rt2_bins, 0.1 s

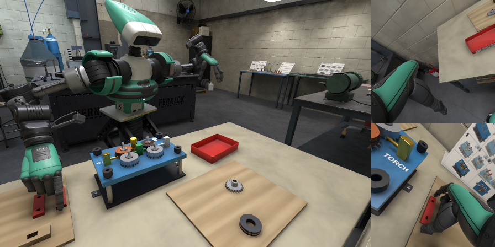R 348 -559 26, 0 0 -100, 94 -35 0, 58, tips 15 -3 124, 15 95 125, 7 45 63, -10 42 56, -22 41 51. L 379 228 252, 1 0 -100, -100 0 -1, 96, tips 15 12 123, 21 -106 124, 4 -106 125, -13 -107 122, -28 -104 102. Base. Camera 828 -694 383, -51 78 -36, 83 55 3

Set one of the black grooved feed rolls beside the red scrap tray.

0 128 128 131 128 128 128 89 128 128 128 128 128 128 128 128 128 128 129 131 129 127 131 128 128 128 128 128 128 0 128 128 128 128 128 128 128 128 128 128 128 128 128 128 128 128 128 128
